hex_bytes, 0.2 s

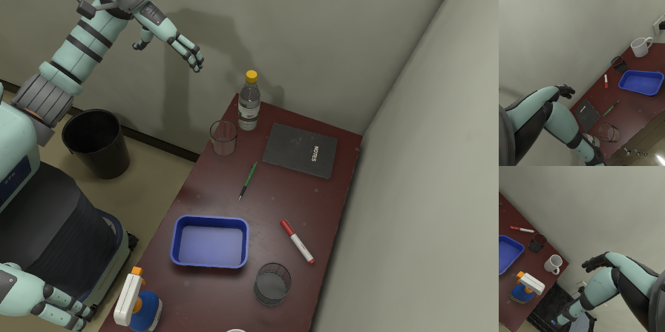R -227 461 69, 0 100 0, 93 0 -37, 81, tips 13 -10 103, 18 89 104, 3 90 105. L -142 487 533, 0 100 0, -93 0 37, 81, tips 11 31 90, 18 -109 91, 3 -109 92. Camera 864, 5 86 51, 100 -5 0

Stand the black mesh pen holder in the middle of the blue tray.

8008008008008008000008008008008008008008008008008077F1800800800800000800800800800800800800800800
